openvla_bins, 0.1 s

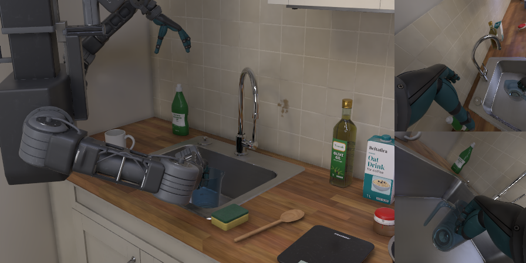R 4 189 1725, 14 82 55, 15 -57 81, 0, tips 16 39 123, 21 54 125, 4 50 123, -12 50 122. L -94 -307 1824, 2 94 33, -99 7 -12, 96, tips 15 12 123, 21 -106 124, 4 -106 125, -13 -107 122. Camera 1617, -2 -94 -33

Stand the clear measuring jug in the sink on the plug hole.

128 131 129 128 128 128 0 128 128 128 128 128 128 128 128 128 128 128 128 128 128 128 128 128 128 255 128 128 128 128 128 128 128 128 128 128 128 128
